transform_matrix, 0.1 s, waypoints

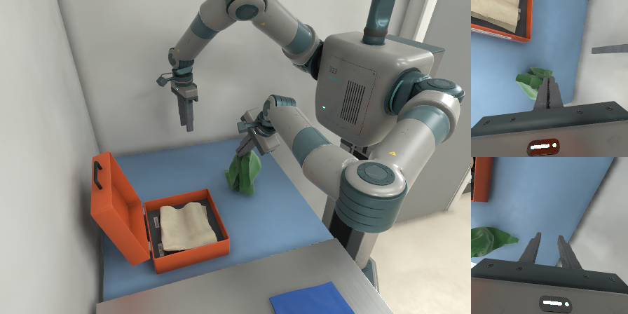R 513 -378 169, 0 0 -100, 5 -100 0, 44. L 438 -98 189, 7 -59 -81, 9 -80 59, 3. Base. Camera 883 617 749, -42 -71 -57, -87 50 2
right matrix: 0.999 0.049 -0.001 0.513 0.049 -0.999 -0.002 -0.378 -0.001 0.002 -1.000 0.169; gripper: 0.044
left matrix: 0.993 0.094 0.065 0.438 0.115 -0.802 -0.586 -0.098 -0.003 0.590 -0.808 0.189; gripper: 0.003
base: 0.000 0.000 0.000

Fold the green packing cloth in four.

right matrix: 0.999 0.049 -0.001 0.512 0.049 -0.999 -0.001 -0.378 -0.001 0.001 -1.000 0.168
left matrix: 0.988 0.133 0.072 0.426 0.151 -0.843 -0.517 -0.060 -0.008 0.522 -0.853 0.146; gripper: 0.001
